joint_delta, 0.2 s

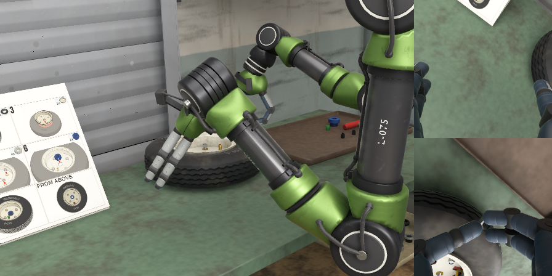R joints -3 38 78 24 -88 152, 695 -136 87, -13 4 -99, -78 -62 8, 1, tips 0 -10 129, 12 8 130, -12 9 131. L joints 24 -2 140 48 -93 106, 500 297 152, 58 10 -81, 43 -88 20, 126, tips 0 75 146, 12 -74 146, -12 -74 146. Torso joints 587. Base. Camera -339 933 505, 72 -63 -29, -66 -75 -4

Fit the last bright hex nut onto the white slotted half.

R423534457489503581499t500500501i500499499m500499499 L500500500501500500500t500499500i500500500m500500500 B500500500
